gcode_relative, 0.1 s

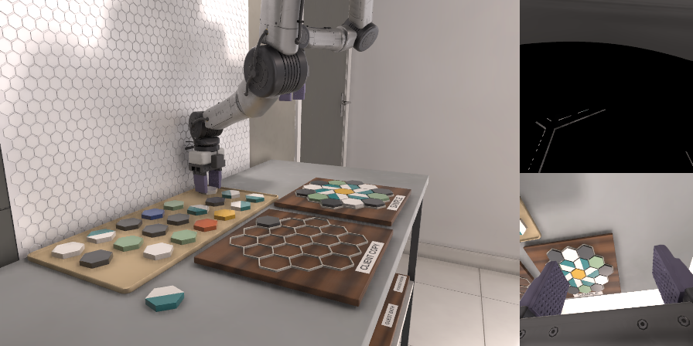R 230 -230 266, 0 0 -100, 0 -100 0, 94. L 369 33 25, 0 0 -100, -10 -100 0, 47. Base. Camera -243 872 309, 46 -86 -23, -88 -47 0

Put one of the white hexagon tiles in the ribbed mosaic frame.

T2 G91 G1 X-1.6 Y1.2 Z6.2 A0.0 B0.0 C0.0 S37.2
